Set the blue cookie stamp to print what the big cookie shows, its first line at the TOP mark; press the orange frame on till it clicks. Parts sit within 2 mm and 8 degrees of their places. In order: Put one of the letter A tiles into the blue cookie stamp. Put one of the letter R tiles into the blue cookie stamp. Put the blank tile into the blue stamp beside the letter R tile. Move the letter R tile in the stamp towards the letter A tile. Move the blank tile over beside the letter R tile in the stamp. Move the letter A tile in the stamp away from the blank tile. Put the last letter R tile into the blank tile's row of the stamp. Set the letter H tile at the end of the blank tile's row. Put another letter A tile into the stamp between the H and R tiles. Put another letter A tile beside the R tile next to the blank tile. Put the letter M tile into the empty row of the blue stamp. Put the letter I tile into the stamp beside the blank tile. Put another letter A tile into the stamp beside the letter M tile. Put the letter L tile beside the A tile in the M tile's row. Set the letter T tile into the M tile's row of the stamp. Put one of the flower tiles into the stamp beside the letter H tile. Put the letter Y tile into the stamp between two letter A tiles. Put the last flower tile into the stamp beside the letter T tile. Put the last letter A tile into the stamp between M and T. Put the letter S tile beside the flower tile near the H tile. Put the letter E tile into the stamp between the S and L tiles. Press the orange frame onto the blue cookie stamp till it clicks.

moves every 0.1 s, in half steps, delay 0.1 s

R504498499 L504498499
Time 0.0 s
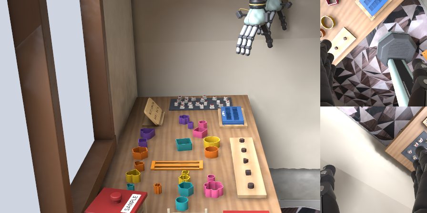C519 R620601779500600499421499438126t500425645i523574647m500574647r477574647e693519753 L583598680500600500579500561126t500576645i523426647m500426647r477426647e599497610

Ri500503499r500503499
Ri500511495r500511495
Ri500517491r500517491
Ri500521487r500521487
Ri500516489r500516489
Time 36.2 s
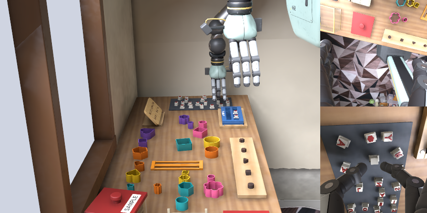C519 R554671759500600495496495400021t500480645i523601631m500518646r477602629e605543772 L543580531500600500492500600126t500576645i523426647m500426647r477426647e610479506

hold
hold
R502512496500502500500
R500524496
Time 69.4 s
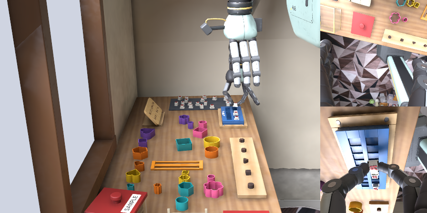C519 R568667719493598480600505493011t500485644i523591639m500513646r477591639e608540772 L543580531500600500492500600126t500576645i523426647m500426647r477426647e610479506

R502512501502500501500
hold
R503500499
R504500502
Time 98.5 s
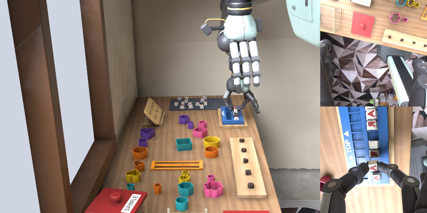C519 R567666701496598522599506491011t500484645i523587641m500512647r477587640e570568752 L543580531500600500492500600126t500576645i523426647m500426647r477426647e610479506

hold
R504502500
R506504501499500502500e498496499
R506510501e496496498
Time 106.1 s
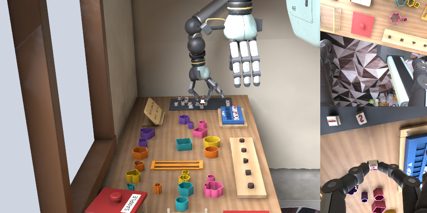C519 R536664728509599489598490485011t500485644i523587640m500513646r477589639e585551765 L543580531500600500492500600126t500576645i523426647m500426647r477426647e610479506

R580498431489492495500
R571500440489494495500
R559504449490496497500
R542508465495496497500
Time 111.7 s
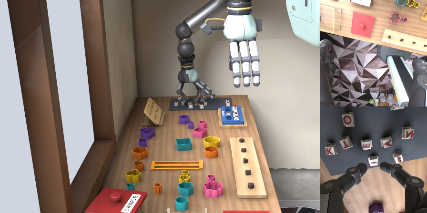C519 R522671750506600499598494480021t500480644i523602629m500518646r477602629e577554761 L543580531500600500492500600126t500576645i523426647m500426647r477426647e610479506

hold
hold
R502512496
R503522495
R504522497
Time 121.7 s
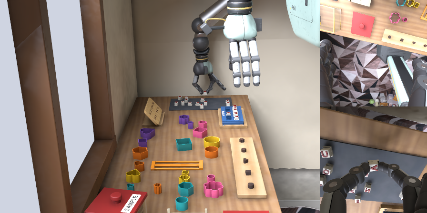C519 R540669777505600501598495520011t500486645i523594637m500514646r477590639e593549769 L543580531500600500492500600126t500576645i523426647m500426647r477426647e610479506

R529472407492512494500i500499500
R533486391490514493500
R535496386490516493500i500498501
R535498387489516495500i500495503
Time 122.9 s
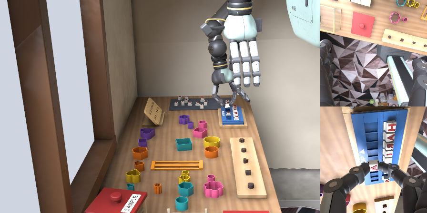C519 R559665714514597479599485493011t500486645i523588640m500514646r477589640e593549769 L543580531500600500492500600126t500576645i523426647m500426647r477426647e610479506

hold
hold
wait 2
R500510500498500499500
R500520500
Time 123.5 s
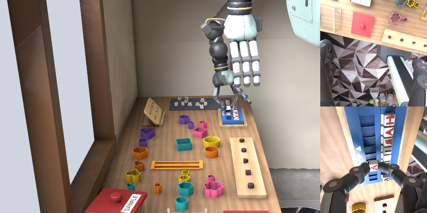C519 R559666712514597478598484493011t500486645i523588640m500514646r477589640e592550768 L543580531500600500492500600126t500576645i523426647m500426647r477426647e610479506

R501518498498502499500
R501510498
R501504498
R502502501
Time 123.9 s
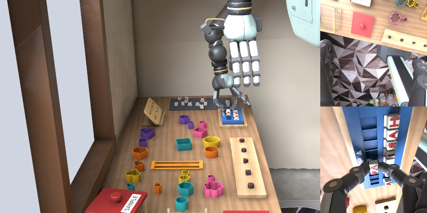C519 R559670712515596477598483492011t500486645i523588640m500514646r477589640e590552767 L543580531500600500492500600126t500576645i523426647m500426647r477426647e610479506

R500500504
R500500504504498502500
R501504498521498506500
R505504491539498511500t500503499i500499501m500495498r500504497
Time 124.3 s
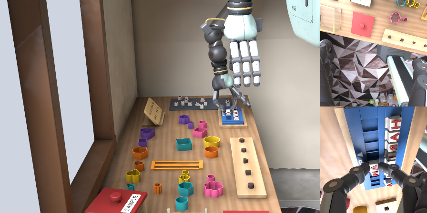C519 R559670712514597478598484493010t500486645i523588640m500514647r477589640e590552767 L543580531500600500492500600126t500576645i523426647m500426647r477426647e610479506

R503502490529498508500t500501500i500499500m500498499r500501499
R500502496512498504500t500499501i500500499m500499500r500501500
Rt500498501i500501499m500500499
R502500501t500497500m500500499
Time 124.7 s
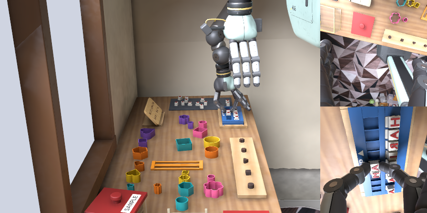C519 R559671711509600497599490492011t500487644i523587640m500516647r477587641e585555765 L543580531500600500492500600126t500576645i523426647m500426647r477426647e610479506

Ri500501500
Rt500494500m500502500
Rt500494501m500503500
Rt500493501
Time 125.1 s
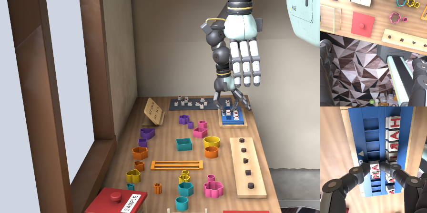C519 R559671711509600497599491492014t500485644i523588639m500517646r477589640e585555765 L543580531500600500492500600126t500576645i523426647m500426647r477426647e610479506

Rt500494501m500501500
Rt500494501
R500500500m500499500
hold
R500496500
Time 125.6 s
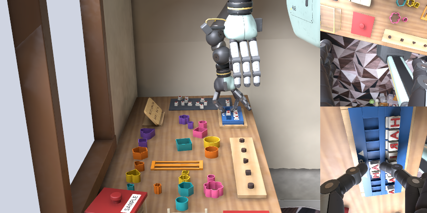C519 R559671711509600497599491492020t500480644i523588640m500519646r477589640e585555765 L543580531500600500492500600126t500576645i523426647m500426647r477426647e610479506

R500492500
Rt500499501i500503498r500502499
Rt500502500i500508494m500501500r500508494
Ri500511493r500509493
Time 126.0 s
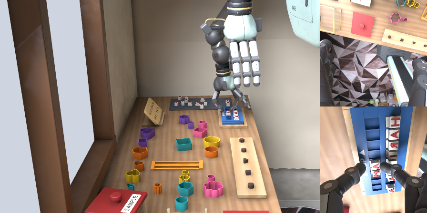C519 R559670711509600497599491492022t500478645i523588640m500518646r477589640e585555765 L543580531500600500492500600126t500576645i523426647m500426647r477426647e610479506

Ri500509494
R502496501i500507495r500507494
R502484501
R501474503i500502498
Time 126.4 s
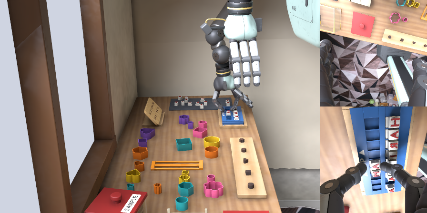C519 R559670712509600497599491492022t500479645i523600631m500519646r477599632e585555765 L543580531500600500492500600126t500576645i523426647m500426647r477426647e610479506

R493478519499502502500r500502498
R485490542
R476498569502502501500i500503497
R469498588502502501500
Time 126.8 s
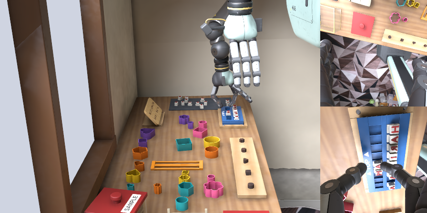C519 R557666716508600496599491491021t500480645i523600631m500519646r477602629e589552767 L543580531500600500492500600126t500576645i523426647m500426647r477426647e610479506

R465498596502502501500
R464498598504504502500
R465498596
R465498596501502503500
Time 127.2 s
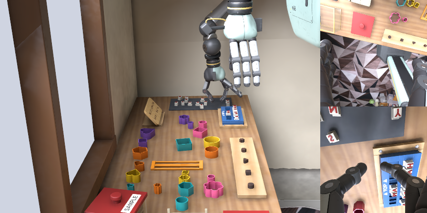C519 R549666737508600498599492489021t500480645i523600631m500519646r477602629e594548769 L543580531500600500492500600126t500576645i523426647m500426647r477426647e610479506

R464498598503502504500
R465500596504504502500
R470504581
R476510566502502501500
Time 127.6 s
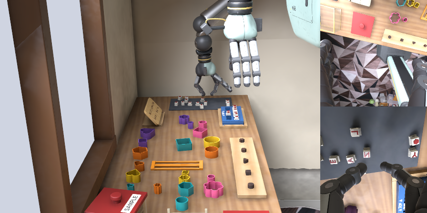C519 R542666756506600499599494487021t500480645i523601631m500519646r477602629e594548769 L543580531500600500492500600126t500576645i523426647m500426647r477426647e610479506

R485520544e478506491
R492524525
R495514509
R504506502502500501500
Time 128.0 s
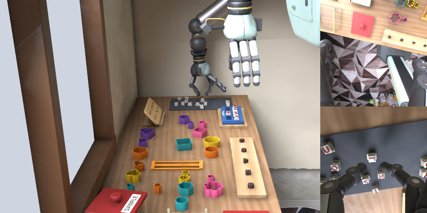C519 R537669769506600499599494486021t500480645i523601631m500519646r477602629e590550767 L543579531500600500492500600126t500576645i523426647m500426647r477426647e610479506

hold
hold
hold
hold
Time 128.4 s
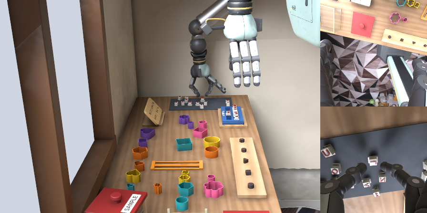C519 R537671770506600500599494486021t500480645i523601631m500519646r477602629e589550767 L543580531500600500492500600126t500576645i523426647m500426647r477426647e610479506

R502510496499502502500
R502522496
R502520496
R501512498t500502500i500502498m500499500
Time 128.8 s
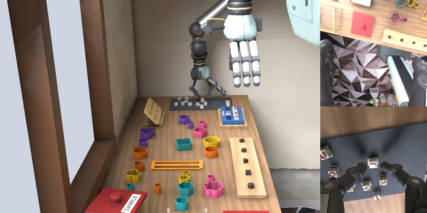C519 R537674769505600499599495485021t500480645i523601631m500519646r477602629e589551767 L543580531500600500492500600126t500576645i523426647m500426647r477426647e610479506

R503506499t500505500m500496500
R503502499
Rt500505500m500496500
Rt500501500m500499500
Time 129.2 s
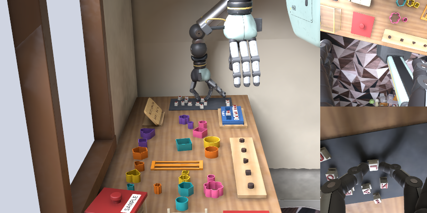C519 R537676769505600499599495485016t500483645i523600632m500516646r477602629e588552766 L543580531500600500492500600126t500576645i523426647m500426647r477426647e610479506

Rt500504498i500501499m500494498r500496503
Ri500498502r500494505
R501494498t500504499i500497503m500494498r500494505
R501486498i500496503r500495504
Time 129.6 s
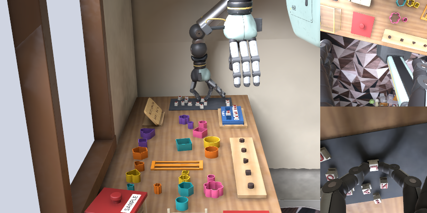C519 R537676769505600499599495485011t500485644i523599633m500514646r477599631e588552766 L543580531500600500492500600126t500576645i523426647m500426647r477426647e610479506

R501474498r500494504
R504464496r500494504
R514454476496500498500i500501499r500495504
R523450451495498497500
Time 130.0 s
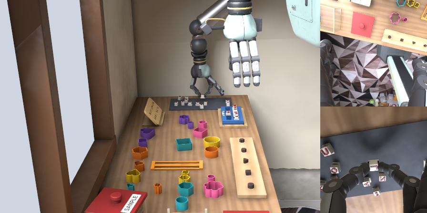C519 R537670768505600499599495485011t500485645i523592638m500514646r477592637e590550768 L543580531500600500492500600126t500576645i523426647m500426647r477426647e610479506

R535464421491498495500r500495503
R546482400488498496500
R550494388487496495500
R550498388487496495500
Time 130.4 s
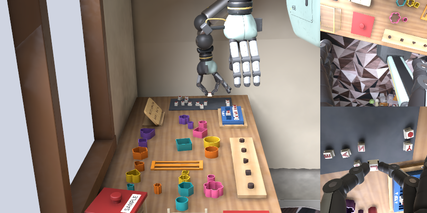C519 R545664750508599492599491487011t500485645i523590639m500514646r477587641e596546770 L543580531500600500492500600126t500576645i523426647m500426647r477426647e610479506

R550500388485496495500
R550500393485496495500
R543502407488498496500
R534504423491498495500
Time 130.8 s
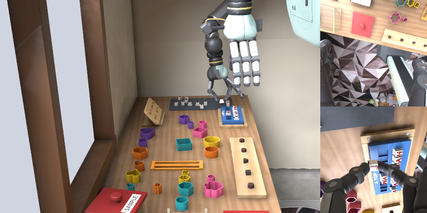C519 R554664729511598484599487491011t500485645i523590639m500514646r477586641e597547770 L543580531500600500492500600126t500576645i523426647m500426647r477426647e610479506

R524508447493498496500
R514510471
R508506488
R504502497498500499500
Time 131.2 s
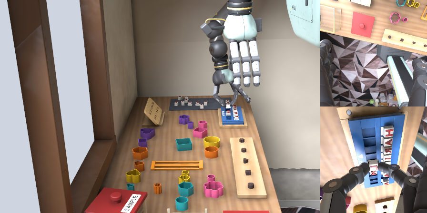C519 R560666716514597479598484492011t500485645i523590639m500514646r477586641e594549769 L543580531500600500492500600126t500576645i523426647m500426647r477426647e610479506

hold
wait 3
R500498500
hold
R500498500
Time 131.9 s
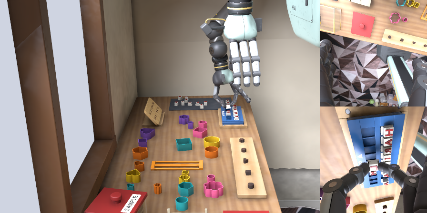C519 R560666716514597478598484492011t500485645i523590639m500514646r477586641e594549769 L543580531500600500492500600126t500576645i523426647m500426647r477426647e610479506

hold
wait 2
R501508498
R501518498497500501500
R501518498
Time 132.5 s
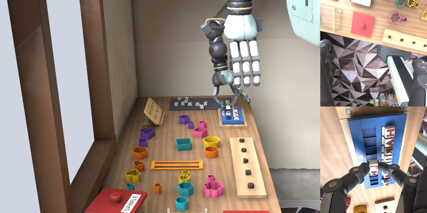C519 R559668716514597478598484492011t500485645i523590639m500514646r477586641e594550769 L543580531500600500492500600126t500576645i523426647m500426647r477426647e610479506

R503512499
R503506499
hold
R499498502
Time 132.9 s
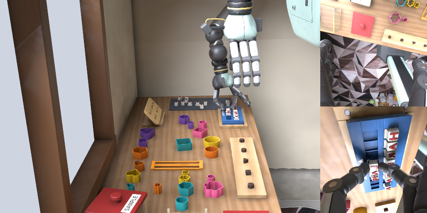C519 R560670716514596477598484493011t500485645i523590639m500514646r477586641e593551768 L543580531500600500492500600126t500576645i523426647m500426647r477426647e610479506

R498500504504500502500e490498497
R501502498522498505500
R505504491538496508500i500503498m500496499
R503504490529498508500t500501500i500501499m500498500
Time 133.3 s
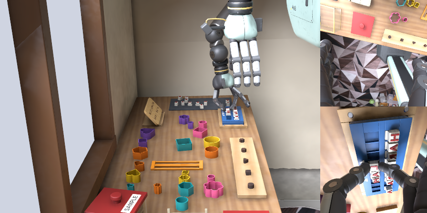C519 R559670716513598484599486492011t500486645i523590639m500514646r477586641e591551768 L543580531500600500492500600126t500576645i523426647m500426647r477426647e610479506

R500502496t500499500i500501500m500500499
Rt500498500i500499501m500500499
Rt500497500m500500499
R502500501t500497501
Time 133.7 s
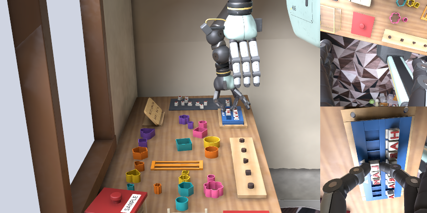C519 R559671715509600497599490492013t500486644i523591639m500516646r477586641e587554766 L543580531500600500492500600126t500576645i523426647m500426647r477426647e610479506

Rt500495501m500502500
Rt500494501
Rt500494501
R500500500t500494501
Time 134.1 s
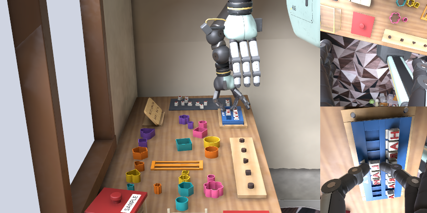C519 R559671715509600497599490492016t500484644i523590639m500518646r477586641e587554766 L543580531500600500492500600126t500576645i523426647m500426647r477426647e610479506

R500498500
R500496500t500495501m500499500
R500494500t500496501
R502494501t500499501i500502499r500502499
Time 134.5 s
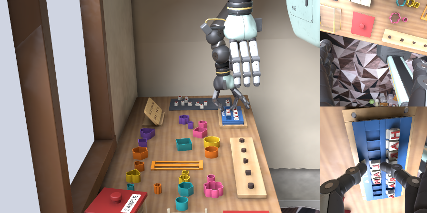C519 R559671716509600497599490492021t500479645i523590639m500518646r477586641e587553766 L543580531500600500492500600126t500576645i523426647m500426647r477426647e610479506

R503496499t500501500i500507495m500500501r500509494
Rr500511493
Rm500501500r500511493
R502496501i500504496r500508494
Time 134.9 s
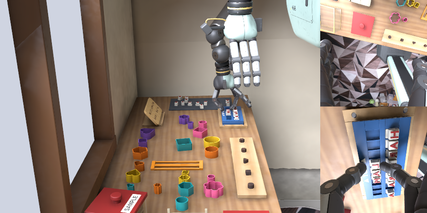C519 R559670716509599497599490491021t500479645i523594636m500518647r477593636e587553766 L543580531500600500492500600126t500576645i523426647m500426647r477426647e610479506

R502484501i500504496r500505496
R499474502500502500500r500503497
R486478515500514500500i500504497
R468490533502530501500
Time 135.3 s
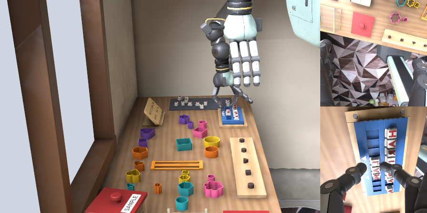C519 R558667716509599496599490490021t500479645i523595635m500518646r477601631e588552767 L543580531500600500492500600126t500576645i523426647m500426647r477426647e610479506

R447496556502550501500i500504496r500503497
R431498570501564503500i500504496
R424498576503570504500i500504496
R423498577504572502500r500503497
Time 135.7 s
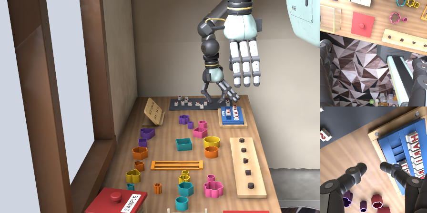C519 R548666727507600495590491457021t500479645i523597634m500518646r477600632e590550768 L543580531500600500492500600126t500576645i523426647m500426647r477426647e610479506

R424498576504572502500r500504496
R424498576504572502500r500503497
R425498577504570502500r500503498e467506486
R425498577504568502500
